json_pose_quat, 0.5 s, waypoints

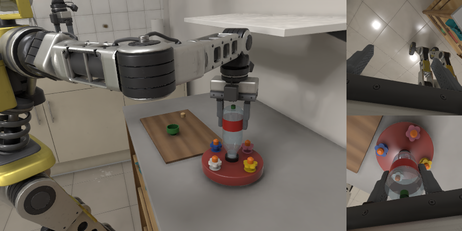R 360 -502 147, 0 1 -100, 34 -94 0, 53. L 374 402 323, 0 0 -100, 0 -100 0, 110. Base. Camera -189 -830 450, 65 65 -40, 69 -73 -7
{"right": {"position": [0.360, -0.502, 0.147], "rotation": [0.002, -0.985, -0.174, -0.001], "gripper": 0.053}, "left": {"position": [0.374, 0.402, 0.323], "rotation": [0.000, 1.000, 0.000, 0.000], "gripper": 0.110}, "base": [0.000, 0.000, 0.000]}

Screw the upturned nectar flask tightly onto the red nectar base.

{"right": {"position": [0.360, -0.503, 0.147], "rotation": [0.003, -0.984, -0.175, -0.001], "gripper": 0.067}, "left": {"position": [0.375, 0.401, 0.323]}, "base": [0.000, 0.000, 0.001]}
